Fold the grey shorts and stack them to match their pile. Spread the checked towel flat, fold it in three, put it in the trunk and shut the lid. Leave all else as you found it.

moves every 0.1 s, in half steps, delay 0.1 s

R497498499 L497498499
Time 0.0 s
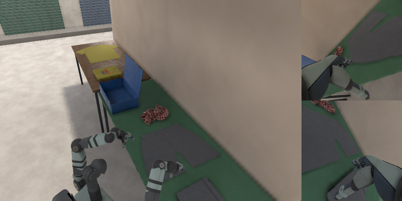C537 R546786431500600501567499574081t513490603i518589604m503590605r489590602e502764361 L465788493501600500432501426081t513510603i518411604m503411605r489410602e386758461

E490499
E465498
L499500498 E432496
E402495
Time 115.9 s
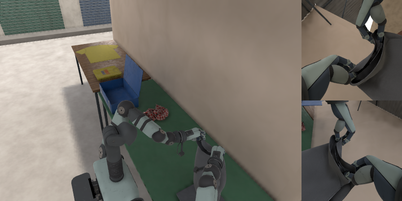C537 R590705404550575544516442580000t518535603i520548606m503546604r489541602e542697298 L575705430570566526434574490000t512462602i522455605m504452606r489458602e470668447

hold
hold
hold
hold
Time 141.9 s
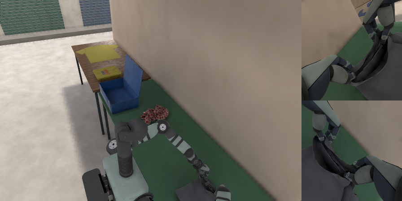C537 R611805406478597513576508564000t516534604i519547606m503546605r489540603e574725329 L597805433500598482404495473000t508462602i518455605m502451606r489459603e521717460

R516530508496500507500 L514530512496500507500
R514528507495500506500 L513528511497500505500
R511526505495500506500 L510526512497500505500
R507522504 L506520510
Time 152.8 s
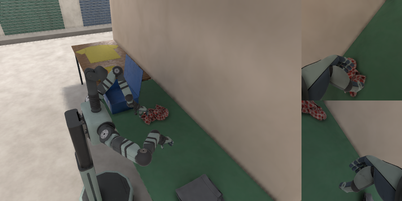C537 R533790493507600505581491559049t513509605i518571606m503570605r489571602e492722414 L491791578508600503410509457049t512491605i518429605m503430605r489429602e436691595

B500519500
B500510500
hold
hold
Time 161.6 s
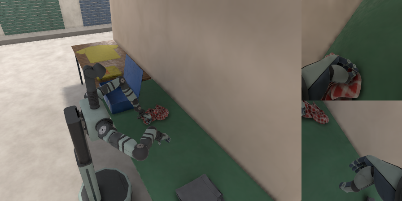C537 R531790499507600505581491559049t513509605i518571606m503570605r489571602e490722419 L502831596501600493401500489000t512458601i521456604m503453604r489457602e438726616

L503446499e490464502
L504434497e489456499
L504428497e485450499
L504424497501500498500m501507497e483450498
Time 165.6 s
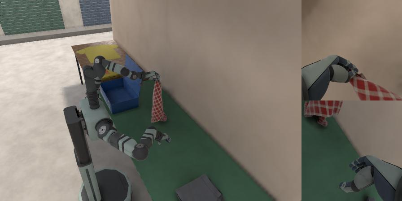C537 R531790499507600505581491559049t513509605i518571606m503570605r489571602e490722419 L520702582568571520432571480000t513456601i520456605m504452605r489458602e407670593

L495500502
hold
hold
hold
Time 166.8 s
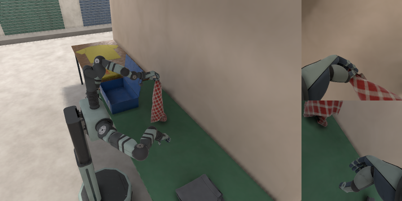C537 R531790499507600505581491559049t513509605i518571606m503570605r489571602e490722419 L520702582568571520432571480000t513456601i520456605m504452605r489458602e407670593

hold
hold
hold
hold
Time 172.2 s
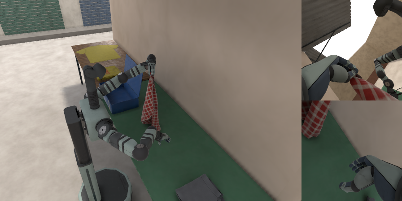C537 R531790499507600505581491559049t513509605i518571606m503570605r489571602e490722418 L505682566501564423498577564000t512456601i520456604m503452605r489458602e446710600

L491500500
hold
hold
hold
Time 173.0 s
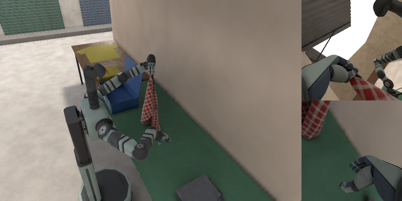C537 R531790499507600505581491559049t513509605i518571606m503570605r489571602e490722418 L504682566501564423498577564000t512456601i520456604m503452605r489458602e446710601

hold
hold
hold
hold
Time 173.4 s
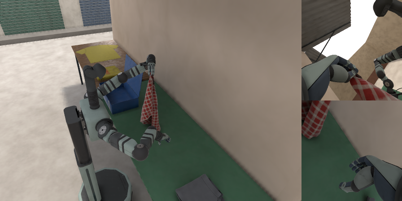C537 R531790499507600505581491559049t513509605i518571606m503570605r489571602e490722418 L504682566501564423498577564000t512456601i520456604m503452605r489458602e446710601

hold
hold
hold
hold
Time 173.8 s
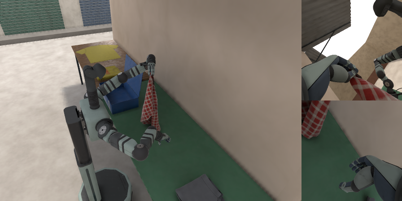C537 R531790499507600505581491559049t513509605i518571606m503570605r489571602e490722418 L504682566501564423498577564000t512456601i520456604m503452605r489458602e446710601

hold
hold
hold
hold
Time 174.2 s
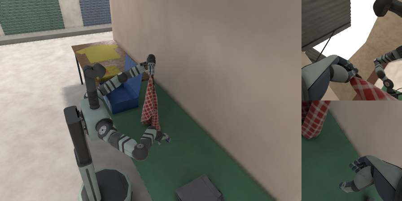C537 R531790499507600505581491559049t513509605i518571606m503570605r489571602e490722418 L504682566501564423498577564000t512456601i520456604m503452605r489458602e446710601

hold
hold
R497496501 L496498500
R497486501e503486504 L496486500e504488496
R497468501e503468504 L494470499e504470497
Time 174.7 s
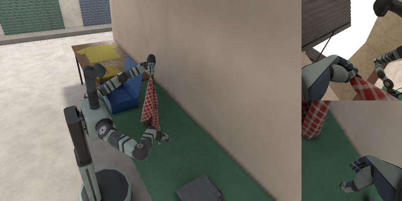C537 R531789499507600505581491559049t513509605i518571606m503570605r489571602e490721418 L504681566501564423498577564000t512456601i520456604m503452605r489458602e446709601

R496454500e503454504 L493454501e504456497
R496446500e503450504 L493450501e504452491
R496446500e503452504 L493448501e505452489
R497454501e504454504 L494454499e503456495
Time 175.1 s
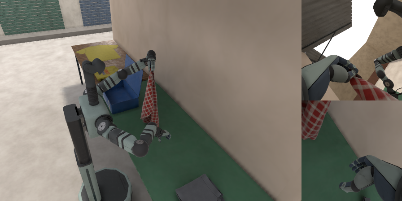C537 R530779499507600505581491559049t513509605i518571606m503570605r489571602e489711418 L504671566501564423498577564000t512456601i520456604m503452605r489458602e446699600

R497468501e504460504 L496468500e501466503
R497484501 Le502484501
L495498502
hold
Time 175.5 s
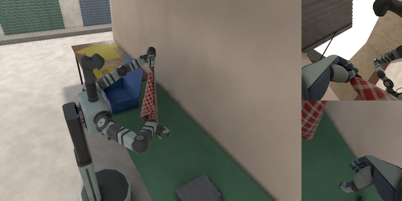C537 R530775499507600505581492559049t513509605i518571606m503570605r489571602e490706418 L504667566501564423498577564000t512456601i520456604m503452605r489458602e446694601

hold
hold
hold
hold
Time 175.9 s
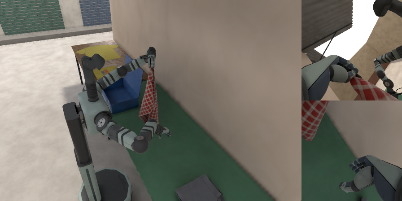C537 R530775499507600505581491559049t513509605i518571606m503570605r489571602e490706418 L504667566501564423498577564000t512456601i520456604m503452605r489458602e446694601

hold
hold
hold
hold
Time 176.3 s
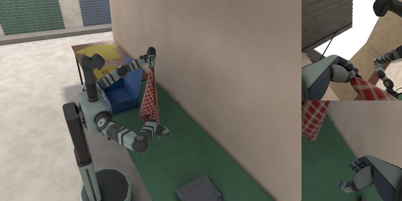C537 R531775499507600505581491559049t513509605i518571606m503570605r489571602e490706418 L504667566501564423498577564000t512456601i520456604m503452605r489458602e446694601

hold
hold
hold
hold
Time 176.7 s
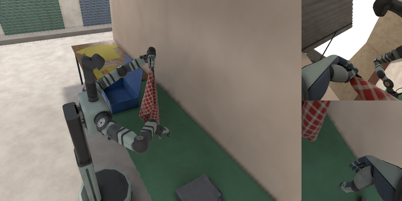C537 R530775499507600505581491559049t513509605i518571606m503570605r489571602e490706418 L504667566501564423498577564000t512456601i520456604m503452605r489458602e446694601

hold
hold
hold
hold
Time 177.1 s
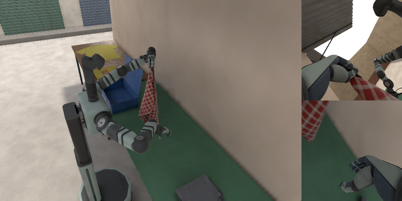C537 R530775499507600505581491559049t513509605i518571606m503570605r489571602e490706418 L504667566501564423498577564000t512456601i520456604m503452605r489458602e446694601

hold
hold
hold
hold
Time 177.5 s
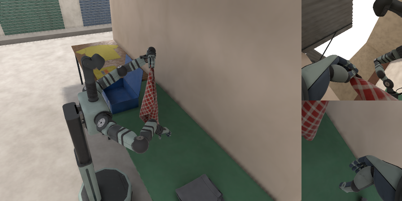C537 R530775499507600505581491559049t513509605i518571606m503570605r489571602e490706418 L504667566501564423498577564000t512456601i520456604m503452605r489458602e446694601

hold
hold
hold
hold
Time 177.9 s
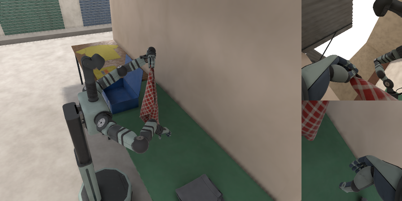C537 R530775499507600505581491559049t513509605i518571606m503570605r489571602e490706418 L504667566501564423498577564000t512456601i520456604m503452605r489458602e446694601

hold
hold
hold
hold
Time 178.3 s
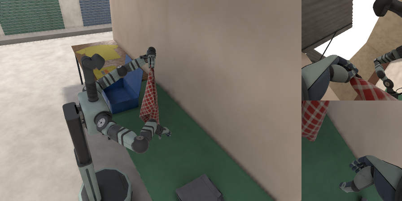C537 R530775499507600505581491559049t513509605i518571606m503570605r489571602e490706418 L504667566501564423498577564000t512456601i520456604m503452605r489458602e446694601

hold
hold
hold
hold
hold
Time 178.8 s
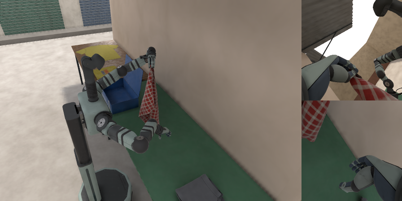C537 R530775499507600505581491559049t513509605i518571606m503570605r489571602e490706418 L504667566501564423498577564000t512456601i520456604m503452605r489458602e446694601

hold
hold
R496496503503494499500t500499500m500501500 L491496500
R495492506506490496500 L489492499498500499500
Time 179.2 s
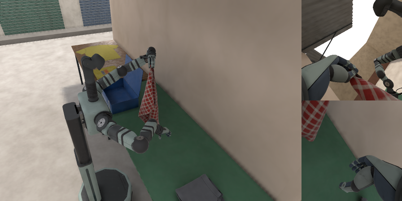C537 R530775499507600505581491559049t513509605i518571606m503570605r489571602e490706418 L504667566501564423498577564000t512456601i520456604m503452605r489458602e446694601

R495488506510484494500 L488486496496500498500
R494484508513480493500t500499500i500501500m500501500r500501500 L487484496494500499500
R494484508514478494500 L484482496494500499500
R494482513516474495500t500498500i500502500m500501500r500501500 L484480496494500499500
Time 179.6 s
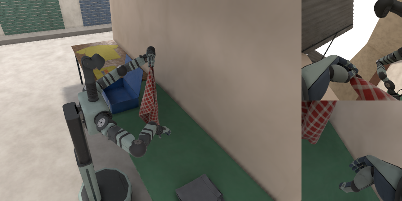C537 R530773500510599512573485566050t513508605i518571606m503571605r489571602e486710414 L503664566502562422499578562000t512456601i520456604m503452605r489458602e445694602

R494482513517474493500r500501500 L484478496494500499500
R494482513517474493500m500501500r500501500 L484480496494500499500
R495482511516474490500r500501500 L484480496494500499500
R495480511516472490500t500499500i500501500m500502500r500501500 L484480496494500499500
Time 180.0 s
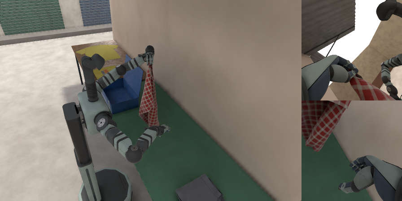C537 R529769503511596527557471577053t513506605i518573606m503572605r489573602e480716408 L501659564502559419499581559000t512456601i520456604m503452605r489458602e443693604

R494480513517472493500r500501500 L484480496493500501500
R494482513517474493500t500498500r500501500 L484480496
R494484513517474493500r500501500 L486480497494500499500
R495482511515474492500i500501500m500501500r500501500 L486478497494500499500
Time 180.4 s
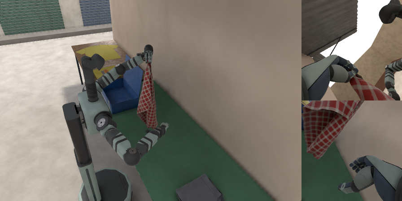C537 R529765506510591541538458582056t513505605i518573606m503574605r489574602e479717407 L498655563502555417499583555000t512456601i520456604m503452605r489458602e442693605

R495482511515474492500r500501500 L484480496494500499500
R496482513517474493500i500501500r500501500 L484478496494500499500
R496482513517474493500r500501500 L484480496494500499500
R496482512515474492500t500499500i500501500m500501500r500501500 L484478496494502499500
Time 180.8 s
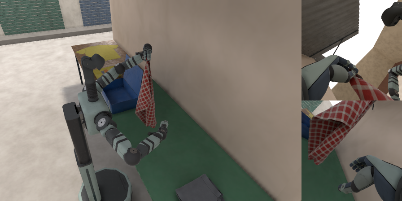C537 R528761509506585553519447582057t513505605i518574606m503574605r489575602e481717409 L496650562502551414499586551000t513456601i520456604m503452605r489458602e441692607

R495484511514476494500r500501500 L486480497494502499500
R495484511514478494500i500501500r500501500 L487482496496500500500
R496488509512482495500 L488488496496500500500
R495490506509488496500 L489490499
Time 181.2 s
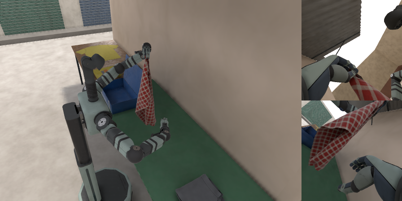C537 R528758511500578562502438578059t513504605i518575606m503575605r489576602e484716411 L494646561502548412499588548000t513456601i520456604m503452605r489458602e440691607

R496494504504494497500 L493494501
hold
hold
R497498501500500500500
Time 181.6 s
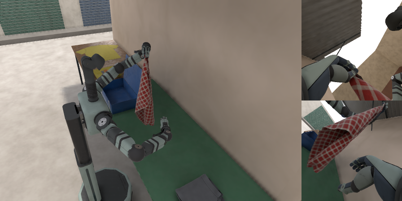C537 R528757512499577564498436577059t513504605i518575606m503575605r489576602e485715412 L494646561502547412500588547000t513456601i520456604m503452605r489458602e440691607

hold
hold
hold
R496498500 L495500502
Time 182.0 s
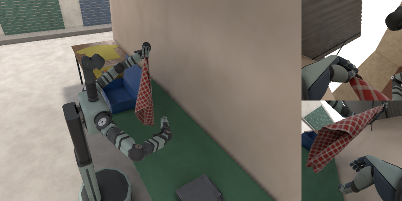C537 R528757512499577564498436577059t513504605i518575606m503575605r489576602e485715412 L494646561502547412500588547000t513456601i520456604m503452605r489458602e440691607

hold
hold
hold
hold
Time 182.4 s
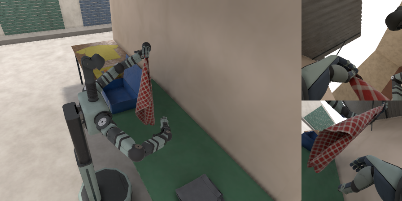C537 R528757512499577564498436577059t513504605i518575606m503575605r489576602e485715412 L494646561502547412500588547000t513456601i520456604m503452605r489458602e440691607

hold
hold
hold
hold
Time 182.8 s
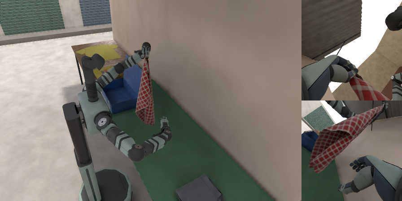C537 R528757512499577564498436577059t513504605i518575606m503575605r489576602e485715412 L494646561502547412500588547000t513456601i520456604m503452605r489458602e440691607

hold
hold
hold
hold
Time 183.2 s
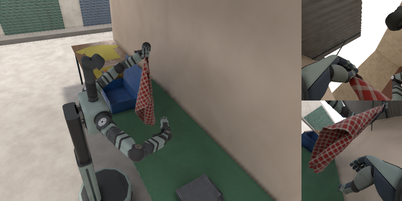C537 R528757512499577564498436577059t513504605i518575606m503575605r489576602e485715412 L494646561502547412500588547000t513456601i520456604m503452605r489458602e440691607

hold
hold
hold
hold
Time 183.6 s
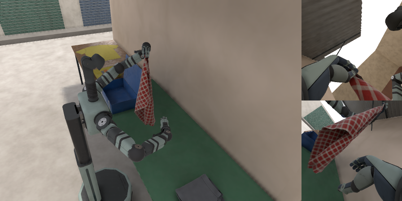C537 R528757512499577564498436577059t513504605i518575606m503575605r489576602e485715412 L494646561502547412500588547000t513456601i520456604m503452605r489458602e440691607

hold
hold
hold
hold
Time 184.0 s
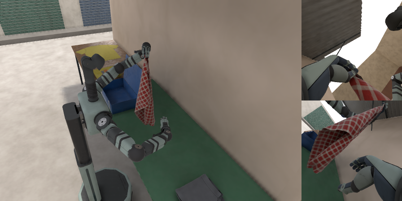C537 R528757512499577564498436577059t513504605i518575606m503575605r489576602e485715412 L494646561502547412500588547000t513456601i520456604m503452605r489458602e440691607

hold
hold
hold
hold
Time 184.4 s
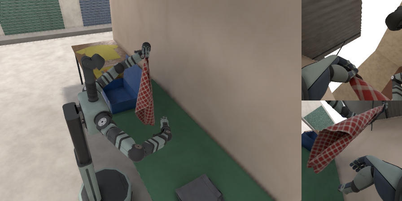C537 R528757512499577564498436577059t513504605i518575606m503575605r489576602e485715412 L494646561502547412500588547000t513456601i520456604m503452605r489458602e440691607

hold
hold
hold
hold
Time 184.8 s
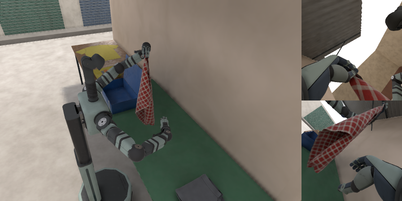C537 R528757512499577564498436577059t513504605i518575606m503575605r489576602e485715412 L494646561502547412500588547000t512456601i520456604m503452605r489458602e440691607

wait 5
R501490503498496504500
R502480505496494509500t500502500m500499500
R504472511491490513500t500499500
R505468513489488517500t500501500r500499500
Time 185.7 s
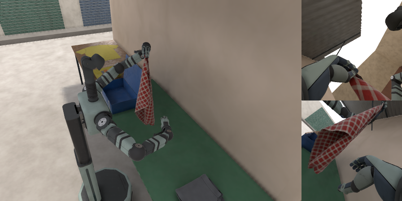C537 R528755512494578562499437578058t513504605i518575606m503575605r489576602e487713414 L494646561502547412500588547000t513456601i520456604m503452605r489458602e440691607

R505462516488484521500t500508500i500496500m500497500
R507460517487484522500t500501500i500499500m500499500r500498500
R506460519487482522500t500502500i500499500m500498500
R504460520487482522500t500504500i500497500m500498500
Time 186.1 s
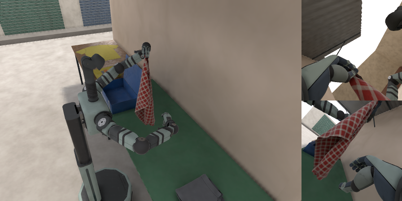C537 R530747515475581553498445583053t513508605i518573606m503573605r489574602e493707423 L494646562502547412499588547000t513456601i520456604m503452605r489458602e440691607

R503462521486482524500t500498500i500501500m501500500
R502464523486484524500t500502500i500499500m500498500r500499500
R500464522487484522500t500497500m500501500
R500464522487484522500i500500499m500499500r500498500
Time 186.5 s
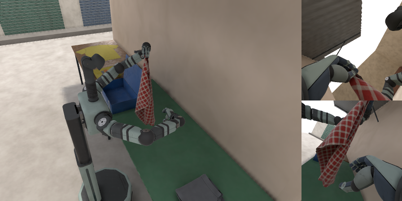C537 R530739519455579540496453588051t513508605i518573606m503571605r489574602e499703434 L494646562502547412500588547000t513456601i520456604m503452605r489458602e440691607

R499466524487482522500t500499500i500501500
R497470523487484518500t500505500i500498500m500498500
R497480514490490511500t500500499i500499500m500501500
Rt500502500i500496500m500499500
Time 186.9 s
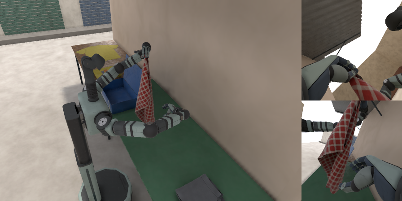C537 R530733523439575526491461592049t513509605i518572606m503571605r489572602e504701445 L494646562502547412499588547000t513456601i520456604m503452605r489458602e440691607

R496496500t500498500i500499500m500500499
R495488506494494499500t500499500m500499500
R493476519482486500500i500501500
R494478521482488500500 L496500503
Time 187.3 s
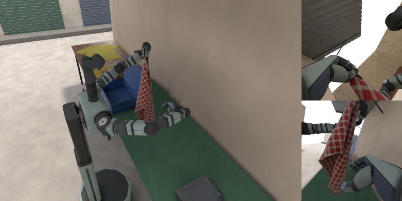C537 R530731524438575521488465593049t513508605i518570605m503570605r489572602e504699450 L494645561502547412500588547000t513456601i520456604m503452605r489458602e440691607

Rm500501500
R496498503e505510507
Re505514503
R492492503496496500500t500501500i500499500m500499500r500499500
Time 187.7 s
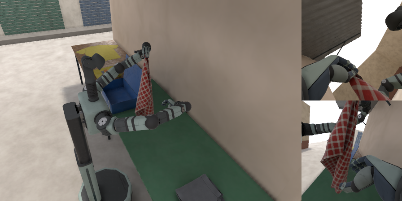C537 R530729527437577513485471595050t513508605i518571605m503571605r489572602e505698453 L494646562502547412500588547000t513456601i520456604m503452605r489458602e440691607

R488480519487488500500t500505500i500497500m500498500
R487478527482486500500t500501500i500499500m500499500
R490488520t500499500
Ri500501500e505512516
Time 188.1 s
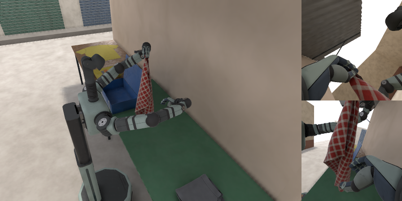C537 R529726529436577503479478595046t513510605i518569605m503570605r489571602e505696460 L494646561502547412500588547000t512456601i520456604m503452605r489458602e440691607

R494494504496498500500t500499500r500499500
R488484516487490500500
R480474532479484501500i500499500r500498500
R478474540478484500500t500505500i500497500m500498500r500499500
